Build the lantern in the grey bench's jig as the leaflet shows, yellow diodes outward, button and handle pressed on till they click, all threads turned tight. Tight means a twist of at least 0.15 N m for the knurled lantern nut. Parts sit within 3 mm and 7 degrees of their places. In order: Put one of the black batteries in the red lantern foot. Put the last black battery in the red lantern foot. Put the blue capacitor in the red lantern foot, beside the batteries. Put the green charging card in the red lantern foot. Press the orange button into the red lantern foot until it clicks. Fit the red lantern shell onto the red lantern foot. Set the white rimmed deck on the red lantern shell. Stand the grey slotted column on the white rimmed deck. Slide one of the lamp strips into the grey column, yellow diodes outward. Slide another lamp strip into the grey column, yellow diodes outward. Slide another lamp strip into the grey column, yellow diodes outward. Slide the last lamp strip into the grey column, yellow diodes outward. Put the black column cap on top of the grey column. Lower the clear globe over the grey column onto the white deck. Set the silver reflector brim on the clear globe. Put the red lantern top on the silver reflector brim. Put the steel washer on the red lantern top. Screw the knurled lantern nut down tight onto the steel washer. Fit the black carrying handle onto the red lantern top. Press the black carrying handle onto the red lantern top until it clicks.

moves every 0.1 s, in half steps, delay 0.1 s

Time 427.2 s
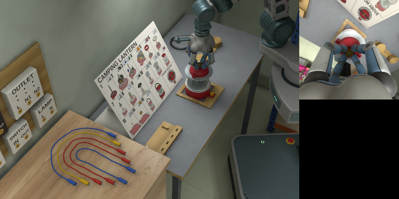C547 R544801585500600500555500583024t500480657i522500657m500522657r479500657e607707605

R500500500500392500500t500498500r498500500
R500500498500392500500t500498501i502500500m500501500r497500500
R500500500500392500500t500498501m500502500
R500500500500392500500t500498501i502500501m500502501
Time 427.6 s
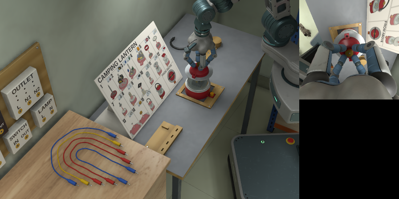C547 R544801586500600500480500598029t500476656i525500657m500524656r476500657e607707606

R500500500500392500500
R500500500500392500500m500501501
R500500500500390500500t500499500r499500500
R500500500500390500500
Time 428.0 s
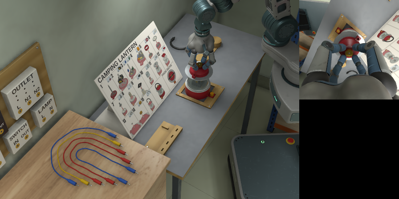C547 R544801586500600500417500555033t500474657i526500658m500526657r474500657e608707606

R500500500500392500500
R500500500502392502500
R500500500502392502500
R500500500500392500500
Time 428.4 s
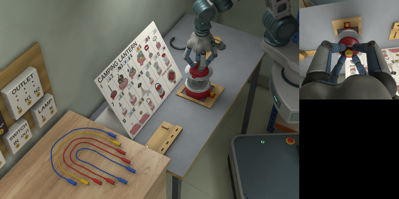C547 R544801586500600500402500479034t500474657i527500658m500526658r474500657e608707606

R500500500500392500500
R500500500502392500500e501508504
R500498500502392500500
R500498500500392500500
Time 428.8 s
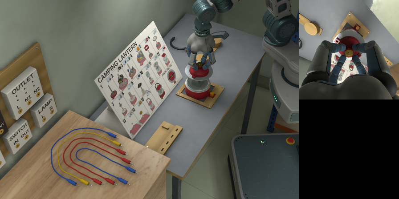C547 R544801586500600500446500416034t500474657i527500658m500526658r474500657e608708606

R500500500500392500500
R500502500500392500500
R502500500500392500500
R500500500500390502500
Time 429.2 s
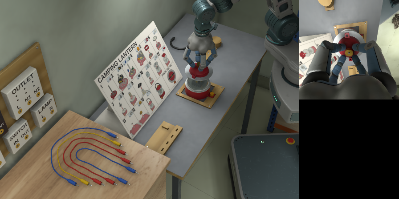C547 R544801586500600500521500402034t500474657i527500658m500526658r474500657e608708606

R500500500500390502500
R500498500502392500500
R500498500502392500500
R500500500500396500500
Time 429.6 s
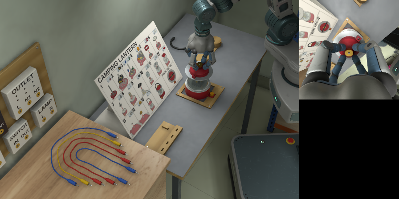C547 R544801586500600500585500447034t500474657i527500658m500526658r474500657e608708606

R500500500500420500500
R500500500500448502500
R500500500500474502500
hold
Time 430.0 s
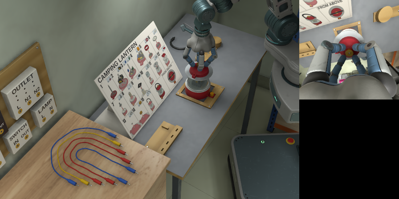C547 R544801586500600500600500503034t500474657i527500658m500526658r474500657e608708606

hold
hold
hold
hold
hold
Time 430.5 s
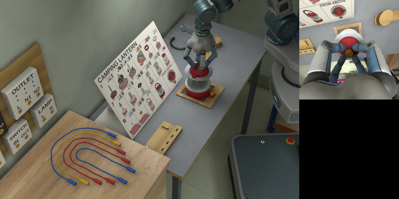C547 R544801586500600500600500506034t500474657i527500658m500526658r474500657e608708606

R500502498
hold
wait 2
Rt500506500i494500500m500494500r505500500
Rt500510500m500490500r510500500
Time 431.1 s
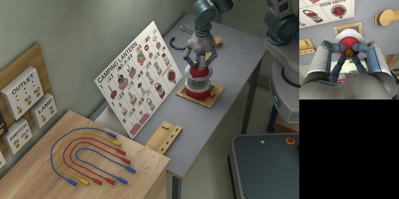C547 R544801586500600500600500506034t500474657i526500658m500526658r474500657e608708606

Rt500507500i494500500m500495500
Rt500505500i494500500m500494500r505500500
Rt500505498i492500497m500492497r505500498
Rt500514492i479500488m500478488r519500489
R500502500500502498500t500522487i468500479m500467479r530500480
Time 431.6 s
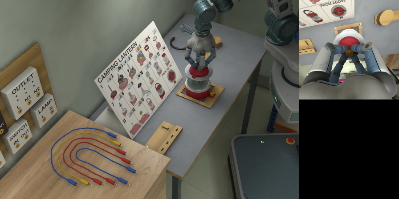C547 R544801586499600500600500506022t500480658i522500659m500521659r481500658e608708606

R500502500500516500500t500520488i470500481m500469480r528500482
R500500500500534500500t500521488i469500480m500469480r529500481
R500500500500566500500t500522487i467500478m500466478r531500479
R500500500498592500500t500524486i465500476m500465476r533500477e503504504
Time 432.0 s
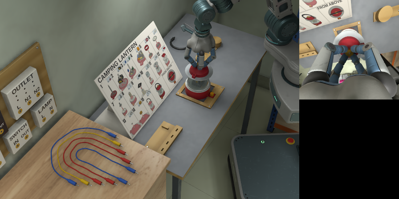C547 R544801586500600500600500494018t500482657i520500657m500519657r482500657e607708606

R500500500498606502500
R500500500500608502500m500465475
R500500498500608500500
R500500498500610500500
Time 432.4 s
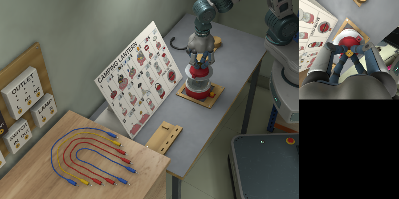C547 R544801586500600500572500430018t500482657i519500657m500518657r482500657e608708606

R500500500500610500500
R500500500500608500500
R500500498498608500500r534500476
R500500498498608500500
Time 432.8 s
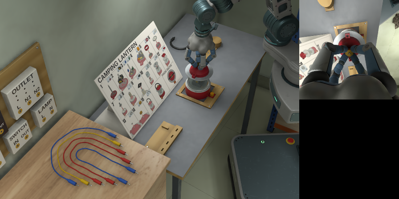C547 R544801586500600500501500400018t500482657i519500657m500518657r482500657e608708606

R500500500500610500500e501506504
R500500498500610500500
R500500500500610500500
R498500498498608500500
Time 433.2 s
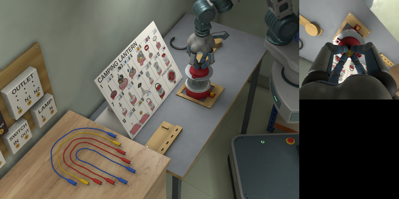C547 R544801586500600500430500429018t500482657i519500657m500518657r482500657e608708606

R500500498498608500500
R500500500500610500500
R498500500500610500500
R498500498500608500500
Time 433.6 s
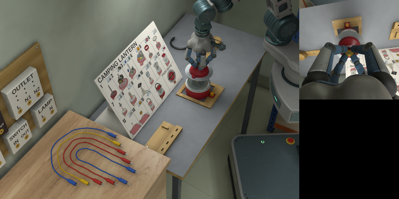C547 R544801586500600500400500500018t500482657i519500657m500518657r482500657e607708606

R500500500498608500500
R500500500498610500500
R500500500500612500500
R498500498500612500500
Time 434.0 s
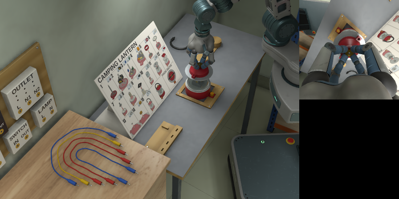C547 R544801586500600500429500570017t500482657i519500657m500518657r482500657e607707606

R498500498500610500500
R498500500500610500500e501502504
R498500498498612500500r535499475
R500500500498612502500
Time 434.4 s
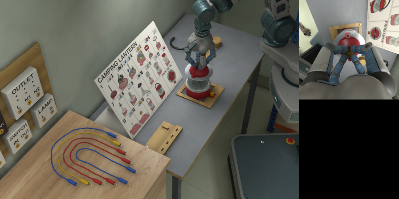C547 R544801586501600500499500600017t500482657i519500657m500518657r482500657e607707605

R498500500500612502500
R498500500500610500500
R498500500498588500500i464499475m499463475r534499475
R500500500498558500500
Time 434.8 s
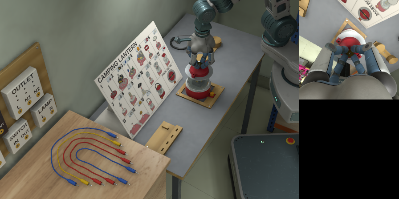C547 R544801586500600500569500572017t500484656i519500657m500520657r483500656e607707605

R500500500500530500500
hold
Rt500520488m499461474r533500476
hold
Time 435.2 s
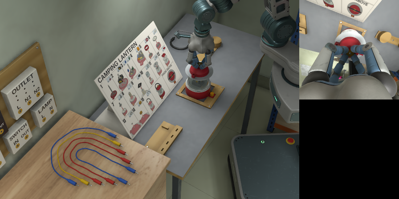C547 R544801585500600500585500552018t500485656i520500657m500521658r483500656e607706605

hold
Rt500510495i481500490m500479489r518500490
Rt500501500i499500500m500501500r501500500
Rt500498500i502500500m500502500r498500500
Rt500496500i504500500m500504500r496500500
Rt500493500i505500499m500504499r495500499
Rt500492500i505500499r494500500
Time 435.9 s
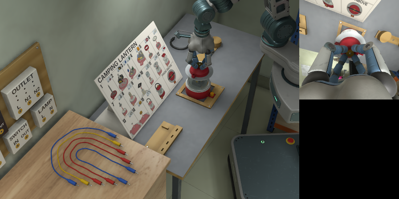C547 R544801586500600500586500552025t500481656i523500658m500525658r480500657e607706605

Rt500494501i502500500m500501500r495500501
Rt500497501m500499500
hold
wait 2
R500484500
